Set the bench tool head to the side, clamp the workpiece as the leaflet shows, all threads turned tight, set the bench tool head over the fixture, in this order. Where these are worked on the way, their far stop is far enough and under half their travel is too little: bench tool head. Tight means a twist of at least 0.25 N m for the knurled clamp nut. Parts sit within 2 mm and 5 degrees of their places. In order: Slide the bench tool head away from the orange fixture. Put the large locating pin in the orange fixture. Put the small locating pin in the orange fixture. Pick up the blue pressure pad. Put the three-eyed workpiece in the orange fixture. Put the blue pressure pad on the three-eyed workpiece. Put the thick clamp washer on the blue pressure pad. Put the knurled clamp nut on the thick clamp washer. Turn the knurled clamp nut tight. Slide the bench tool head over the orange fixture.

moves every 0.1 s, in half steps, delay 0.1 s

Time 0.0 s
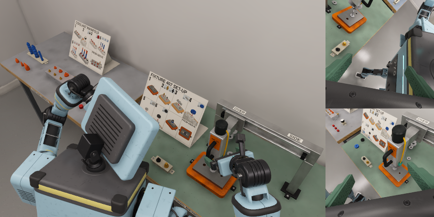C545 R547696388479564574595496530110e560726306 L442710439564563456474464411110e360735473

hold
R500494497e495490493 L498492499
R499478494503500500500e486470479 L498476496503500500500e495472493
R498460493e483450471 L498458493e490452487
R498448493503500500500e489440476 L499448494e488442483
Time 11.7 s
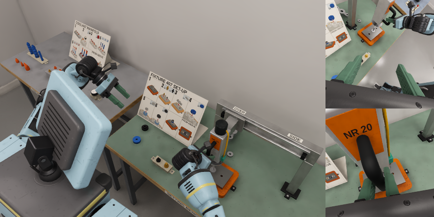C545 R548749424560562551565500424018e540726324 L455699463569568477486481403072e359712478

R570498444 L541520597515462494500
R586498431 L545518593515462497500
R590500427 L547516594515462497500
R586500428 L544516597517462496500
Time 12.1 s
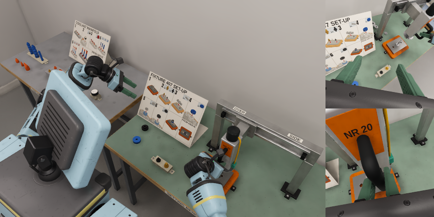C545 R561748413559562552566501425018e539723311 L464703484574567505514492401072e360712478

R585500430 L543516598515460494500
R583500431 L546510595512460495500
R586500428 L550504593509460492500
R586500428 L552500590508460491500
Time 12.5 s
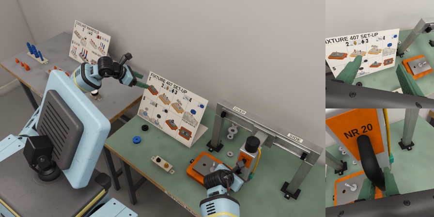C545 R577748399559562552566501425018e535718296 L473706506571563532542500409072e367710477

R580500432 L552500590508460491500
R571500440 L551496589508460491500
R553500455 L547496584506462492500
R537500468 L545496577506464492500
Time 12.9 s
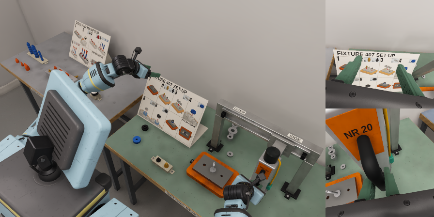C545 R593748387559562552565501424018e532714287 L483706526562557555566500425072e382707473

R528500476 L532496553505474494500
R524500478 L513498522
R517500483
L500500500
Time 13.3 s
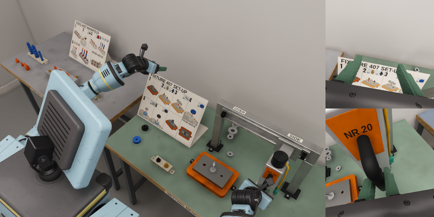C545 R598748382559562552565501424018e531713285 L489706535554554565576500436072e394703466

hold
hold
R503500497498502499528 L494500498502502501500
L462504489502510510500
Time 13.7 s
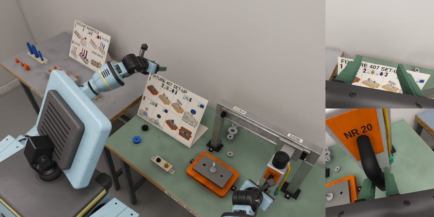C545 R598748382560562551565501424018e531713285 L489706535555553565576500435072e394703466

L424512481503520518500
L401516478504526524500
R496498499 L393516476504528527500
R477480484 L394516474503530528500
